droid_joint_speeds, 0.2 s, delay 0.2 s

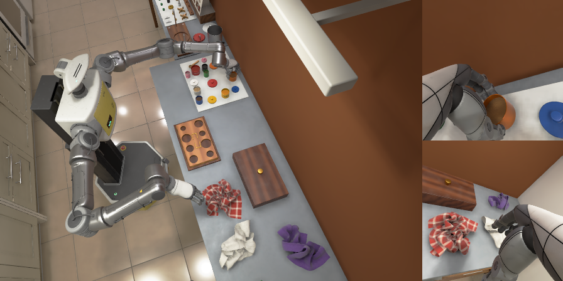R joints 46 93 -24 101 -102 78 -141, 577 -457 1116, 0 0 -100, 97 -26 0, 104, tips 9 -10 133, 25 112 135, 7 113 135, -11 113 131. L joints 59 48 -37 58 -146 78 -123, 806 410 895, 0 0 -100, -74 -68 0, 49, tips 13 -18 134, 26 -83 135, 7 -83 135, -11 -43 70. Torso joints 692. Base. Camera 723 -833 2366, -3 46 -89, 100 1 -3

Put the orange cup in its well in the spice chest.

[0.00, 0.00, 0.00, 0.00, 0.00, 0.00, 0.00, 0.00, 0.000, 0.000, 0.000, 0.000, 0.000, 0.000, 0.000, 0.000, 0.000, 0.000, 0.000, 0.000, 0.08, 0.09, 0.09, 0.23, 0.06, 0.25, -0.09, 0.68, 0.002, -0.005, 0.000, -0.001, 0.005, -0.001, 0.000, 0.006, -0.003, 0.000, 0.000, -0.005, 0.000, 0.000, 0.000, 0.00]
